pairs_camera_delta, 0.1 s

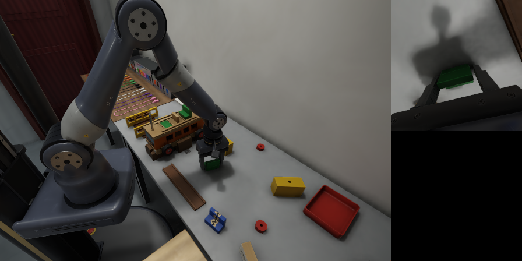R 63 132 760, 2 79 62, -95 21 -24, 67. Base. Camera 594, -2 -79 -62

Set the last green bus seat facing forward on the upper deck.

position x=+0 y=+0 z=+0 grip=-22 | base forward=+0 left=+0 turn_left=+0.0
